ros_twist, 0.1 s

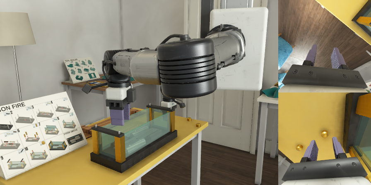R 309 -358 873, 0 0 -100, 37 93 0, 44. L 340 360 1109, 0 0 -100, -1 -100 0, 44. Base. Camera 74 1080 1369, 27 -94 -23, -96 -27 -3

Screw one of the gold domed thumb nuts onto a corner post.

right_twist: {linear: {x: -0.004, y: 0.001, z: -0.127}, angular: {x: 0.00, y: 0.00, z: -0.04}}
right_gripper: {position: 0.044}
left_twist: {linear: {x: 0.000, y: 0.000, z: 0.000}, angular: {x: 0.00, y: 0.00, z: 0.00}}
left_gripper: {position: 0.044}
cmd_vel: {linear: {x: 0.000, y: 0.000}, angular: {z: 0.00}}
